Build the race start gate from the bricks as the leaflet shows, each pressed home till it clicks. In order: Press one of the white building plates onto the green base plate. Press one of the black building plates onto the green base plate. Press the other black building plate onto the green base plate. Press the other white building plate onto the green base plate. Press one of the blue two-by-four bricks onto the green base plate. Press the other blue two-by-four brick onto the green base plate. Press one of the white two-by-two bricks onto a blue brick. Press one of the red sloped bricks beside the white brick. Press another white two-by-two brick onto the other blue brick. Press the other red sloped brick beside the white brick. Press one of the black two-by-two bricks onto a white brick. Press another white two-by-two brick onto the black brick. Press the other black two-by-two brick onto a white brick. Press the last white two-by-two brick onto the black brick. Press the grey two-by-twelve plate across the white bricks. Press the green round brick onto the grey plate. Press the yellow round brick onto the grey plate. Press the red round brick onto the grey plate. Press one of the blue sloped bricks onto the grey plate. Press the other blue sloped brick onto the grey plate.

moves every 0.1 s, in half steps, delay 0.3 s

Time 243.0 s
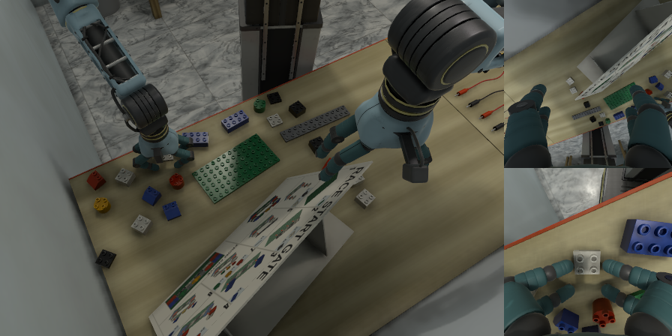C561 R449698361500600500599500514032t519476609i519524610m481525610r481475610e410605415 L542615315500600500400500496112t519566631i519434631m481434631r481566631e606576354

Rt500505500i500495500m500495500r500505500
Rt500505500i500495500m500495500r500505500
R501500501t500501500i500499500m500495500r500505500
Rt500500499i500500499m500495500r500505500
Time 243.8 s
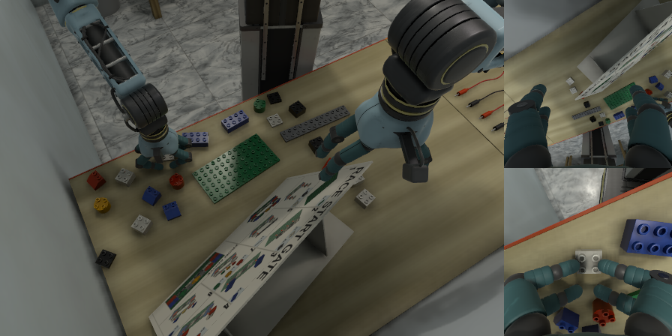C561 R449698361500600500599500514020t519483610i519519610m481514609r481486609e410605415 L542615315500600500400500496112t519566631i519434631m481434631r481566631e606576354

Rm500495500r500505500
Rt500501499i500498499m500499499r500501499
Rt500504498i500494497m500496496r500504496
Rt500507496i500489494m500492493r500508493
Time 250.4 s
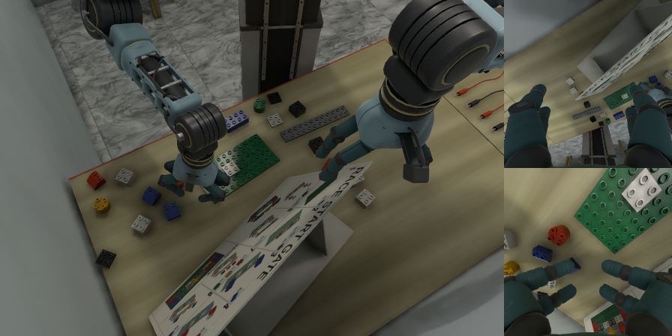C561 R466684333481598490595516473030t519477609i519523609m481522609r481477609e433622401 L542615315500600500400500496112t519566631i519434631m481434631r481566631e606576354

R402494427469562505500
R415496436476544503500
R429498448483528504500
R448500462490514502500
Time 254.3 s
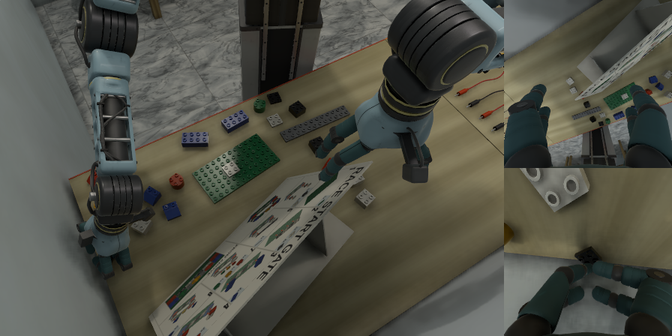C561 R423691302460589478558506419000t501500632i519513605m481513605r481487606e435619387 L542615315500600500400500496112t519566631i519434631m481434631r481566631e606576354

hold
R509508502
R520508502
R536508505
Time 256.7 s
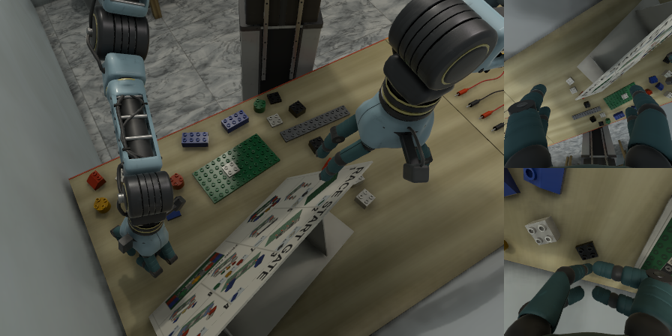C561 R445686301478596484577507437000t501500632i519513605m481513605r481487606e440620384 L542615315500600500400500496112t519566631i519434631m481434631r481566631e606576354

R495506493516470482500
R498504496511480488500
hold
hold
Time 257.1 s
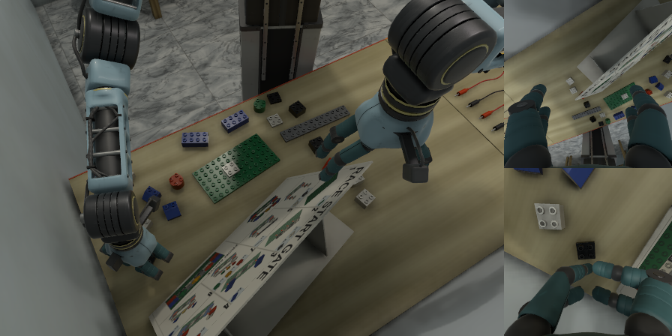C561 R444687299496600496592502460000t501500632i519513605m481513605r481487606e438616376 L542615315500600500400500496112t519566631i519434631m481434631r481566631e606576354

hold
hold
hold
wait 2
Rt501497501i500502503m500502503r500498503
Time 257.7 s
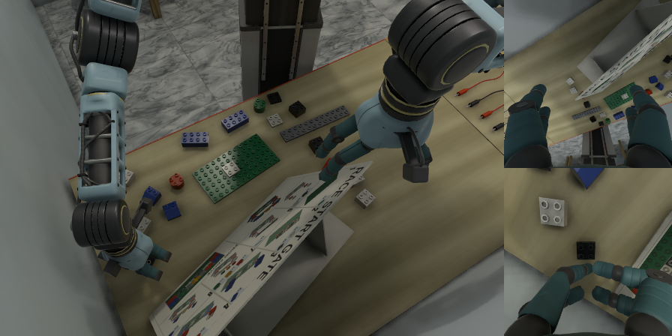C561 R444687298500600500594500466000t501500632i519513605m481513605r481487606e439614373 L542615315500600500400500496112t519566631i519434631m481434631r481566631e606576354

Rt505481505i500512515m500512515r500488515
Rt511458505i500531525m500532525r500468525
Rt514446499i500543522m500543522r500456522
Rt510456495i500538512m500538512r500462512
R500498503t506472493
Rt504487496i500514500m500514500r500486499
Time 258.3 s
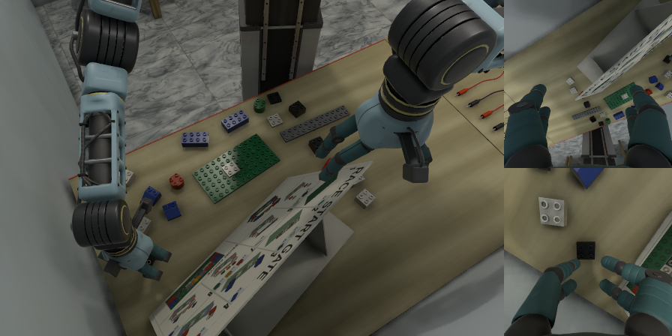C561 R444687298500600500594500466043t509472638i519531625m481531625r481469625e439614373 L542615315500600500400500496112t519566631i519434631m481434631r481566631e606576354

Rm500508499
hold
R500502503t501511500i500489500m500489500r500511500
R500510503m500488500
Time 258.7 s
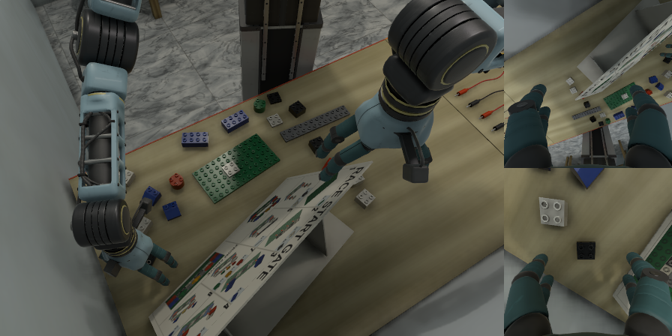C561 R444687298500600500594500466112t518435632i519563632m481563632r481437632e439614373 L542615315500600500400500496112t519566631i519434631m481434631r481566631e606576354

R499516501t500510499i500490499m500489500r500511500
R499518501t500509499i500491499m500490499r500510499
R499520501500502500500t500510499i500490499m500490499r500510499
R499518501t500512494i500489496m500489495r500511495
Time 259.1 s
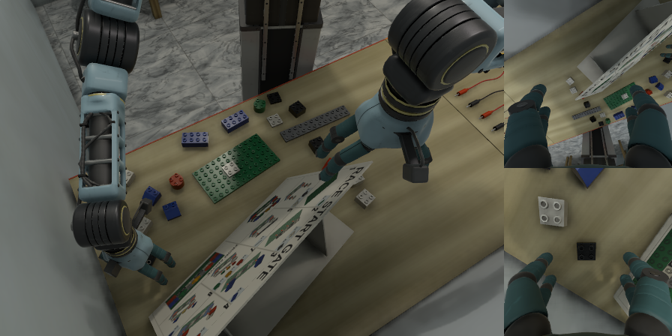C561 R444688298500600500594500466095t519444632i519556632m481556632r481444632e439614373 L542615315500600500400500496112t519566631i519434631m481434631r481566631e606576354

R500516503t500513487i500489489m500488488r500512488
R500512503t500516482i500483482m500483482r500517482
R500510503t500513486i500485484m500486485r500514485
R499510501t500502498i500497498m500499499r500501499
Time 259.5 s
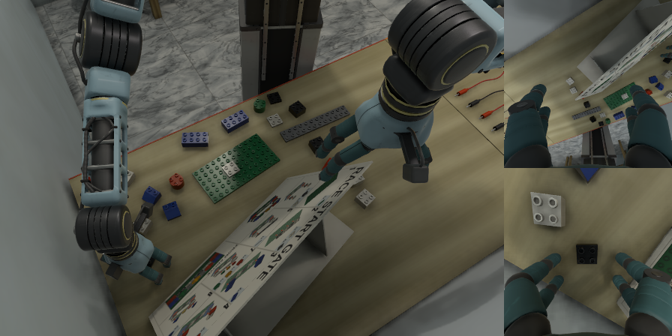C561 R443692298500600500594500465070t519458628i519544629m481543629r481456629e440614372 L542615315500600500400500496112t519566631i519434631m481434631r481566631e606576354

R501508501t500504499i500494498m500494498r500506498
Rt500501499i500499499m500499499r500501499
Rt500506496i500492495m500492495r500508495
R500498503t500507496i500489494m500489494r500511494
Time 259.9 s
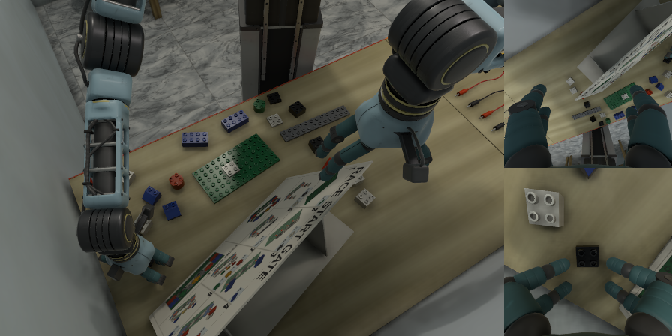C561 R443695298500600500594500465045t519470615i519531617m481531617r481469617e441614371 L542615315500600500400500496112t519566631i519434631m481434631r481566631e606576354

Rt500509496i500487493m500487493r500513493
Rt500499499i500502499m500502499r500498499
Rt500494501i500507500m500507500r500493500
hold
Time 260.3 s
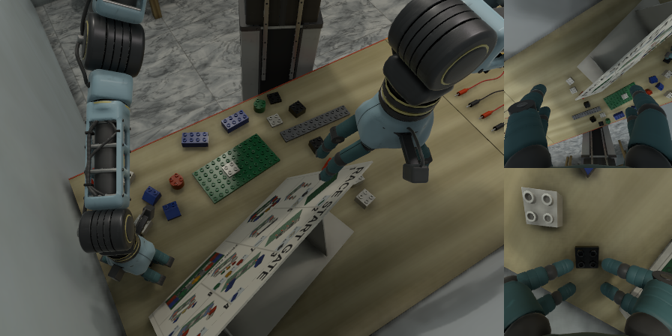C561 R443695298500600500594500465028t519477611i519522612m481522612r481478612e442614371 L542615315500600500400500496112t519566631i519434631m481434631r481566631e606576354

Rt500497501
hold
hold
R500506503
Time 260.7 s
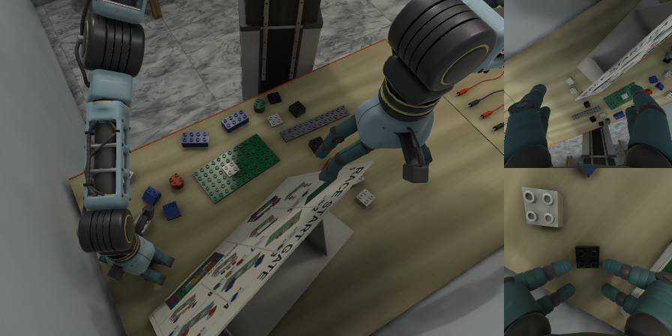C561 R443695298500600500594500465036t519473611i519526611m481526611r481474611e442614371 L542615315500600500400500496112t519566631i519434631m481434631r481566631e606576354

R500514503
R501518501
R501514501
R501508501
hold
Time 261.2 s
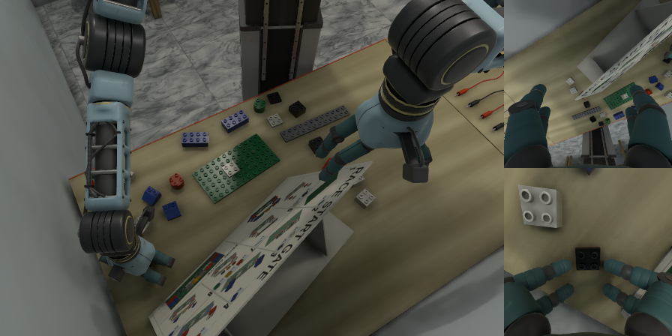C561 R443697298500600500594500465037t519473611i519527611m481526611r481474611e442613370 L542615315500600500400500496112t519566631i519434631m481434631r481566631e606576354

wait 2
Rt500503498i500497498m500497498r500503498
hold
Rt500503499i500497499m500496499r500504499
Rt500504499i500496499m500496499r500504499
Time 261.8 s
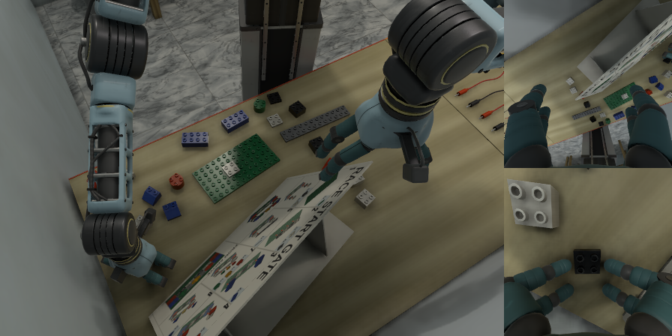C561 R443699298500600500594500465035t519475610i519525610m481525610r481475610e444613369 L542615315500600500400500496112t519566631i519434631m481434631r481566631e606576354

Rt500505500i500495500m500495500r500505500
Rt500505500i500495500m500495500r500505500
Rt500505500i500495500m500495500r500505500
Rt500500499i500499500m500495500r500505500
Rt500499500i500501500m500495500r500505500
Rm500495500r500505500
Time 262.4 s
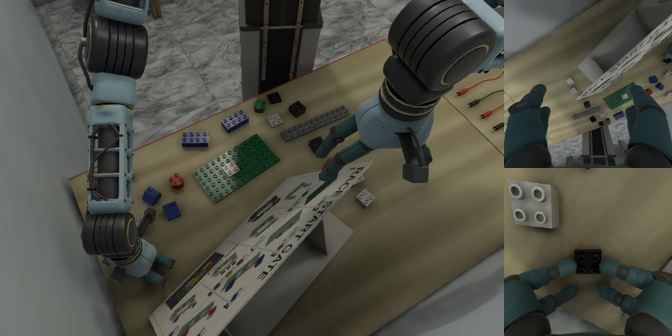C561 R443699298500600500594500465024t519480609i519520609m481520609r481480609e444613369 L542615315500600500400500496112t519566631i519434631m481434631r481566631e606576354

Ri500501500m500495500r500505500
Rm500495500r500505500
Rm500495500r500505500
Rm500495500r500505500
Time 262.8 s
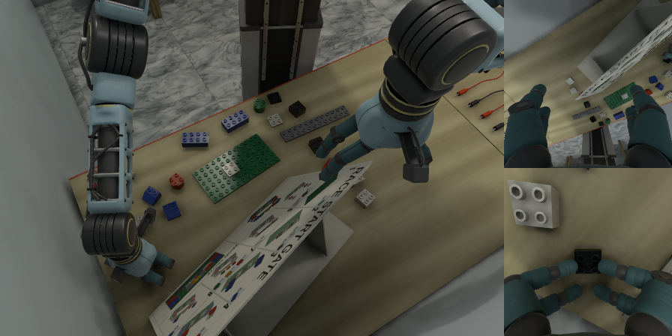C561 R443698298500600500594500465023t519481609i519520609m481514609r481486609e444613369 L542615315500600500400500496112t519566631i519434631m481434631r481566631e606576354

Rm500495500r500505500
Rt500501499i500498499m500499499r500501499
Rt500503498i500495497m500498497r500502497
Ri500495498m500498497r500502497
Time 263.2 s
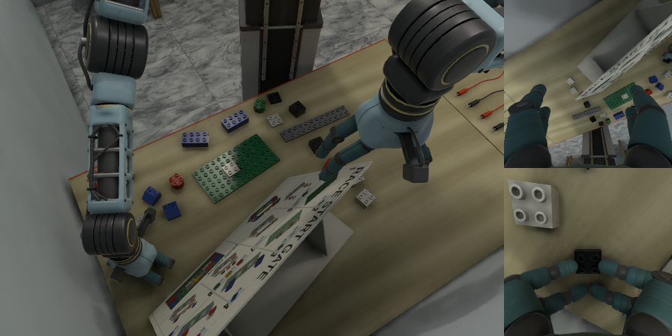C561 R443698298500600500594500465023t519481609i519520609m481508609r481492609e444613369 L542615315500600500400500496112t519566631i519434631m481434631r481566631e606576354

R502496504t500503499m500497497r500503497
R503480508500502500500t500503499i500495498m500497498r500503498
R511462518500506500500t500504499m500496498r500504498
R531452549500516500500t500504498i500494496
R556454584500526500500t500505498i500493496m500495497r500505497
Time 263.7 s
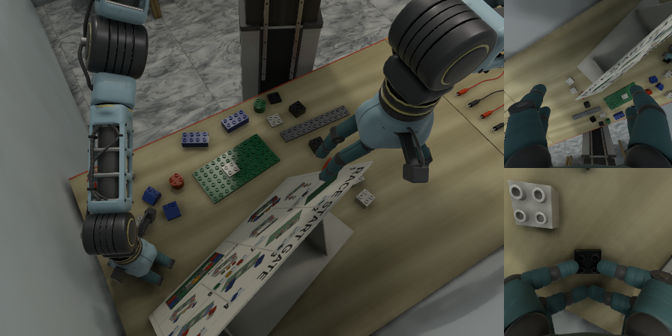C561 R443698298500600500594500465020t519482608i519518608m481506607r481494607e443613369 L542615315500600500400500496112t519566631i519434631m481434631r481566631e606576354

R574464613500536500500t500505497i500492495m500494496r500506496
R583474627501542499500
R586484632501544499500t500506496i500490494m500493495r500507495e513536613
R587492631501544499500
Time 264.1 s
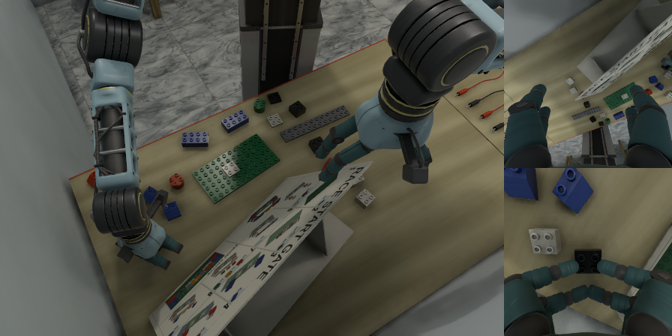C561 R450691308500600500589500455020t519482609i519518609m481506607r481494608e439618380 L542615315500600500400500496112t519566631i519434631m481434631r481566631e606576354

R583502624501540499500
R576508613501538499500t500507496i500488493m500492494r500508494
R564516594501532499500
R550522573501524499500
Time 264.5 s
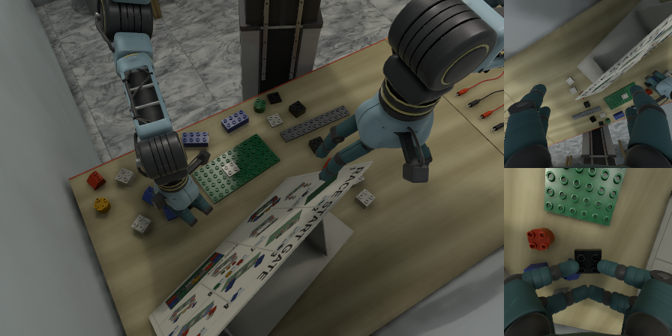C561 R465688330500600499574500433020t519482609i519518609m481506607r481494607e439624400 L542615315500600500400500496112t519566631i519434631m481434631r481566631e606576354

R531528546500514500500
R516528525501508501500
R505520510
hold
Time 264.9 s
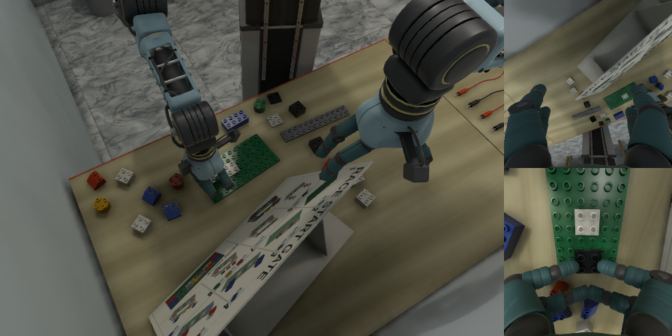C561 R476691346500600499561499421020t519482609i519518609m481505607r481495607e444626415 L542615315500600500400500496112t519566631i519434631m481434631r481566631e606576354

hold
hold
hold
hold
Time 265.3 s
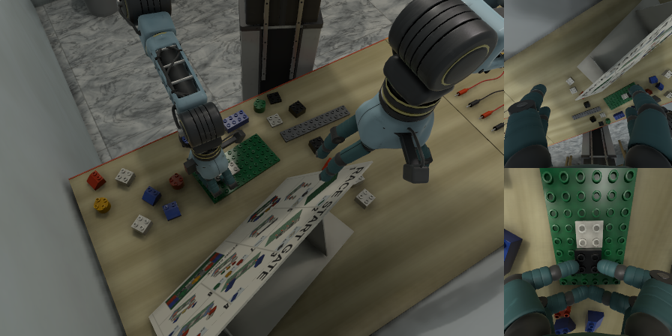C561 R477695348500600500559500419020t519482609i519518609m481505607r481495607e445626417 L542615315500600500400500496112t519566631i519434631m481434631r481566631e606576354

hold
R501502499499498499500
R503502497497498497500
R501502499
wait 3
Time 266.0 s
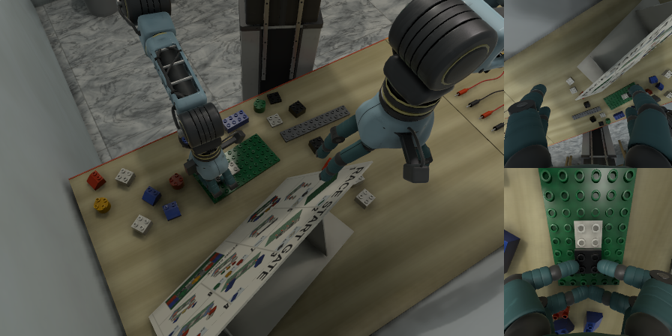C561 R477695347501600499560499420020t519482609i519518609m481505607r481495607e445626417 L542615315500600500400500496112t519566631i519434631m481434631r481566631e606576354

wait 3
R501506501
R501512501
R501518501
R501520501
R501522501
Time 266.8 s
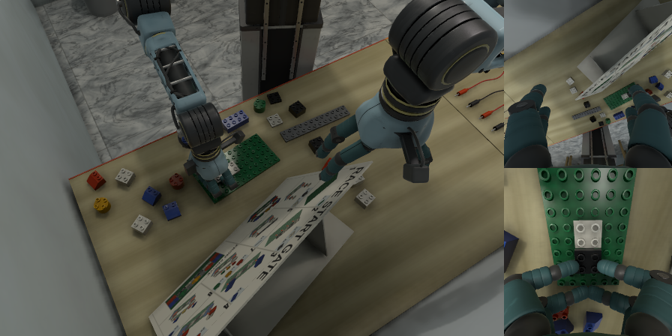C561 R477695347501600499560499420020t519482609i519518609m481505607r481495607e445626417 L542615315500600500400500496112t519566631i519434631m481434631r481566631e606576354

R500522503
R500522503
hold
hold
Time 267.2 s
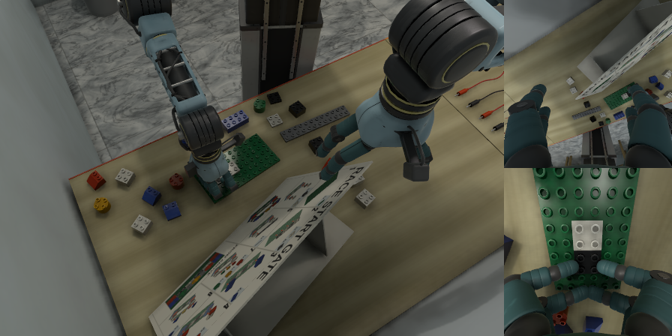C561 R477697347501600499560498420020t519482608i519518608m481505607r481495607e446626416 L542615316500600500400500496112t519566631i519434631m481434631r481566631e606576354

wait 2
R500512503t500504499i500494498m500496497r500504497
R500504503t500501500i500500501m500499500r500499500
R500500503t500498500i500502500m500502500r500498500
R500496503t500496500i500504500m500504500r500496500
R500494503t500493502i500507502m500514500r500487500
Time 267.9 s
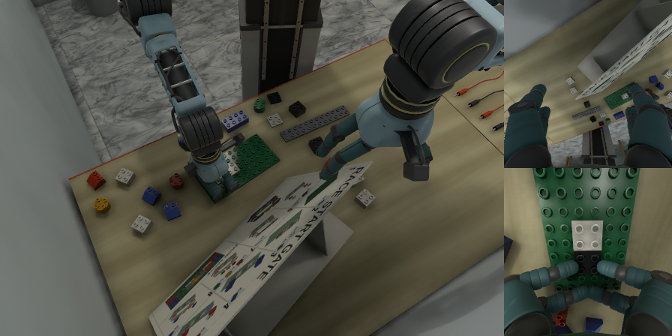C561 R477697347502600499560498420020t519482607i519518607m481505607r481495607e446627416 L542615316500600500400500496112t519566631i519434631m481434631r481566631e606576354

R502490504497498500500t500494503m500516501r500485501
R503476508497492500500t500498501i500502501r500487501
R510460516499482499500
R522456535500456497500
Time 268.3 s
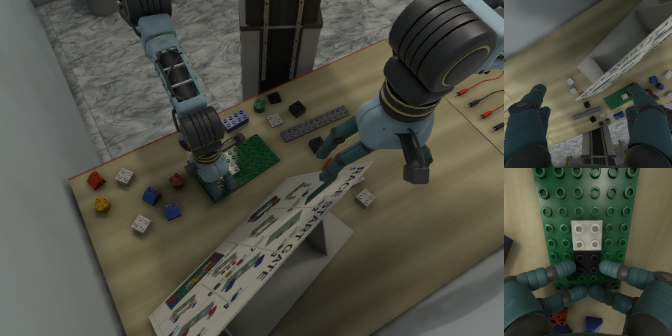C561 R477697347501600499560499420027t519478608i519521608m481511608r481489608e445627416 L542615315500600500400500496112t519566631i519434631m481434631r481566631e606576354

R538464557501430496500m500502500
R549474575500408494500
R553482582500398494500
R553488585498394493500e458482503
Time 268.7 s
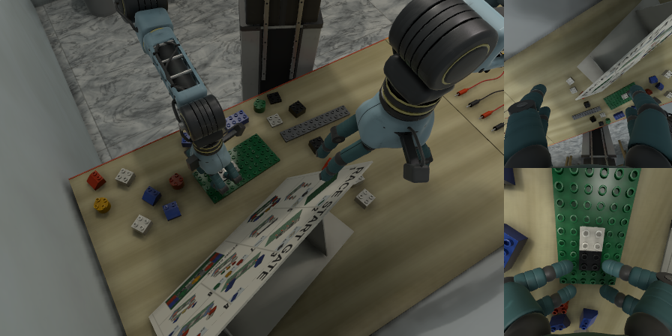C561 R479691350502600498569497427032t519476609i519524609m481523609r481477609e443625418 L542615315500600500400500496112t519566631i519434631m481434631r481566631e606576354

R555492586498394493500
R555494586497394492500
R555496586497394492500
R555498586495394490500
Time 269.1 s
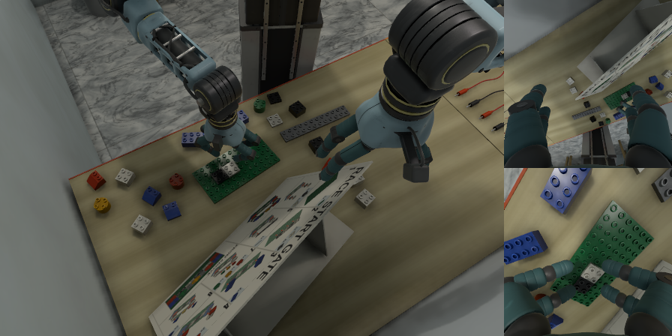C561 R488687364505600500598495479032t519476609i519524609m481524609r481476609e434622420 L542615315500600500400500496112t519566631i519434631m481434631r481566631e606576354

R555500586494396492500
R555502586492396491500
R555504583491396489500
R556506584491394489500e513508482
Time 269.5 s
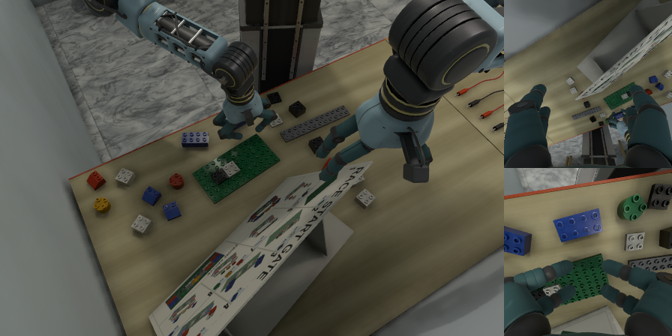C561 R498687379510600502590491543032t519476609i519524609m481524609r481476609e429620418 L542615315500600500400500496112t519566631i519434631m481434631r481566631e606576354

R555508583490396491500
R553510579490402491500
R547514574490412491500
R539516561491424492500
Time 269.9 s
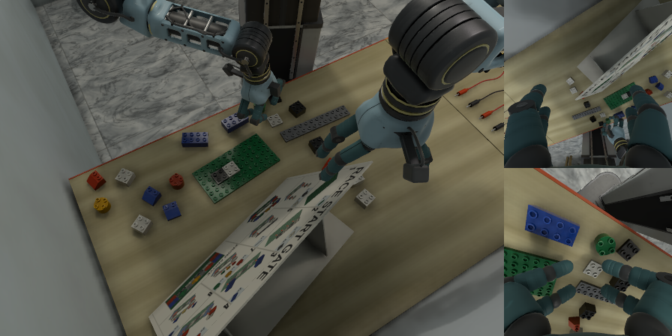C561 R508687394513599504544491589032t519476609i519524609m481524609r481476609e429620414 L542615315500600500400500496112t519566631i519434631m481434631r481566631e606576354

R531520549493440493500
R522524533494460495500
R511524521497478497500
R505518510499490499500
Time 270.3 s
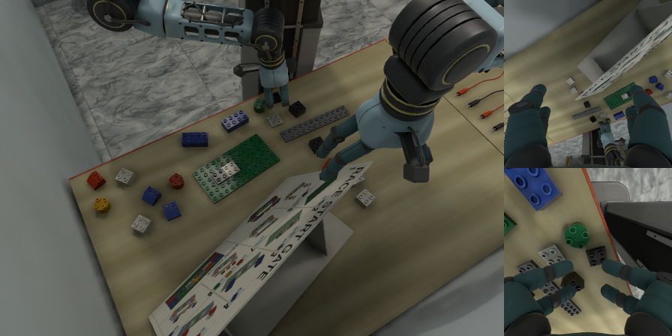C561 R517690407515599505488497599032t519476609i519524609m481524609r481476609e434623411 L542615315500600500400500496112t519566631i519434631m481434631r481566631e606576354

hold
hold
hold
hold
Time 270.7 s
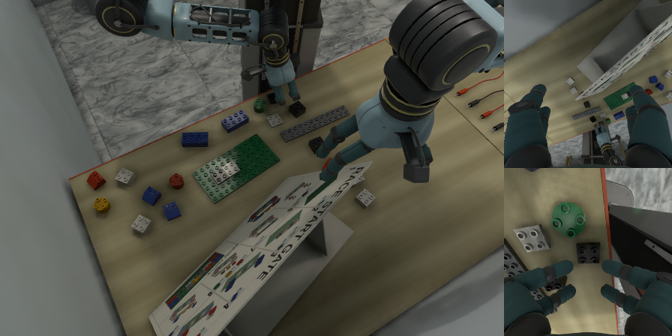C561 R520694411516599506469500595032t519476609i519524609m481524609r481476609e437624409 L542615315500600500400500496112t519566631i519434631m481434631r481566631e606576354

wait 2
R499508501t500498501i500502501m500502501r500498501
R497516503
R497520503t500499501
R497518503
hold
